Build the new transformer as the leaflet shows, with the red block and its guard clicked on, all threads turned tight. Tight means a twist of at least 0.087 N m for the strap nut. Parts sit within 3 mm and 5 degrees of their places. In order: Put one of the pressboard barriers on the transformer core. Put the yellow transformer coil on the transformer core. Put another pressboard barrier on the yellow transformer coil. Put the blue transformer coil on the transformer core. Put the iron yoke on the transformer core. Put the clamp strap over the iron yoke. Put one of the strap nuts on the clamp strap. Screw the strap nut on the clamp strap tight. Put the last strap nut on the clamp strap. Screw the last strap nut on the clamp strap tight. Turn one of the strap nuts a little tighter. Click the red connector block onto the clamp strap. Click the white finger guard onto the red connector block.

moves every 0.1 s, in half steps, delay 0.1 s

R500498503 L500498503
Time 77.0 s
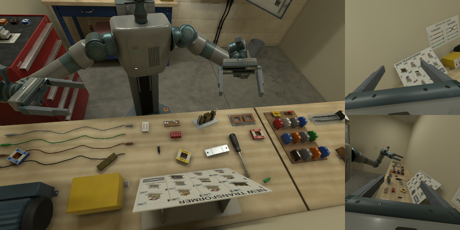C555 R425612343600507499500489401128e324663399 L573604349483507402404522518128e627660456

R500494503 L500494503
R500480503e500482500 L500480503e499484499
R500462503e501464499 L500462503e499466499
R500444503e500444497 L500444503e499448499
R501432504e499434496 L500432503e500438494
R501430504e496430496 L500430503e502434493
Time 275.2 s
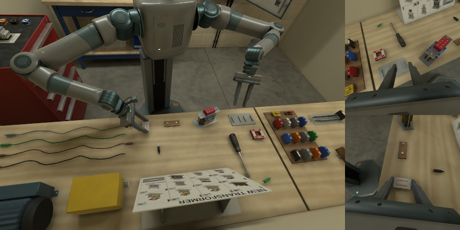C555 R480691363553585505508500400061e365615384 L607668387491582443401500515042e664618493

R567432487500514500500
R603420481500524500500
R630416478500534500500
R646420482500542500500
R655422488499550499500e663518385
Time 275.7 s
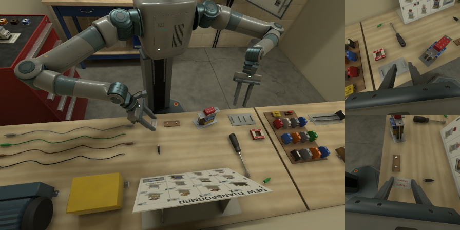C555 R494679360552585499497500400061e375617374 L607668387491582443401500515042e664618493

R659428498499556499500
R660434505499562499500
R659444516499566499500
R655454526499570499500e760504428
R653464541499574499500e774464446
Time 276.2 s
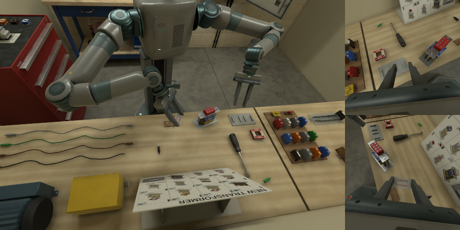C555 R526665359548585479460500408061e413621352 L607668387491582443401500515042e664618493

R648474557499576499500e783418470
R636486573499574499500e776406498
R618498587499570499500e759406527
R587508583499556499500e705422539
R558510569499540499500e651434540
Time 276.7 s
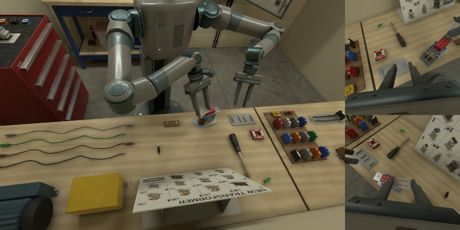C555 R555661370531585458420500440061e468608346 L608668387491582443401500515042e664618493

R529506544e584456526
R509504522501510499500
R501498507501504499500
R497500503
hold
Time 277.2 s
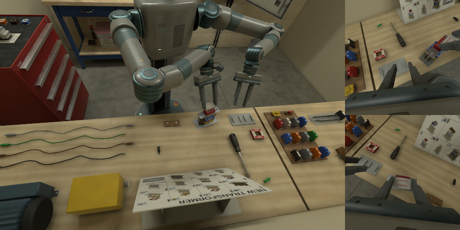C555 R563662379523585452410500455061e488599351 L607668387491582443401500515042e664618493

hold
R502498490
R508500479500502500500
R508500476
R506500483
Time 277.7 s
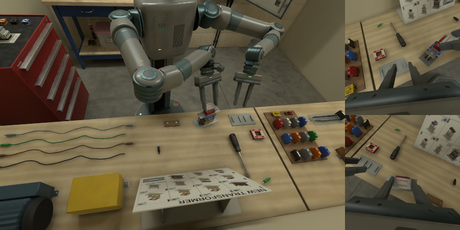C555 R564662378523585452410500456061e487600351 L608668387491582443401500515042e664618493

R500506492
R499514499
R497516500
R497514500
hold
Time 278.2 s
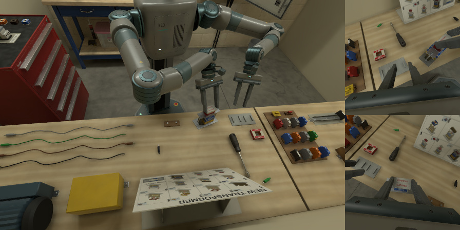C555 R565664375523585452410500457061e487601351 L607668387491582443401500515042e664618493

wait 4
R499502501
R499506501
R499510501
R499514499
R499518499
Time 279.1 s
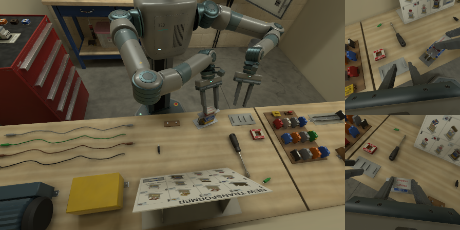C555 R565666375523585452410500457061e487602351 L607668387491582443401500515042e664618493

R499522499
hold
hold
hold
R500524497
R500528497
